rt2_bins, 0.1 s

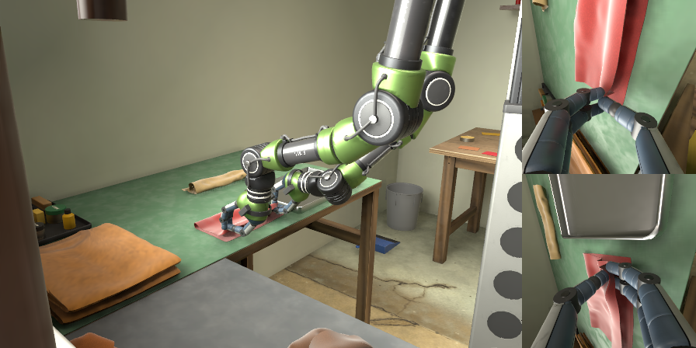R 507 -79 34, 68 -22 -70, -70 13 -71, 0, tips 0 -6 145, 12 4 147, -12 5 147. L 538 124 33, 69 -13 -71, -70 12 -70, 0, tips 0 -6 141, 12 -14 145, -12 -12 144. Base. Camera -74 1053 534, 46 -83 -30, -87 -48 -1

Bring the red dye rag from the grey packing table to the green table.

0 127 127 128 121 128 123 255 128 128 128 128 128 128 128 128 128 128 128 128 128 128 128 255 128 128 128 128 128 128 128 128 128 128 128 128
